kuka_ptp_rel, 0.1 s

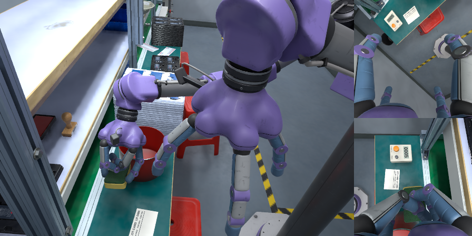R joints 52 13 45 62 -93 100, 846 -318 169, 40 36 -84, 20 -93 -31, 0, tips 0 37 114, -21 1 135, 1 54 179, -47 -1 180. L joints 92 -23 16 54 -138 137, 736 -47 436, 0 0 -100, -50 -87 0, 195, tips 0 110 179, 110 0 179, 0 -110 179, -110 0 179. Camera 982 143 778, -47 -63 -62, -84 54 8

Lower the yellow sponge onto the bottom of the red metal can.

R: PTP_REL {A1 -2.08, A2 1.68, A3 4.63, A4 3.05, A5 -3.07, A6 2.70}
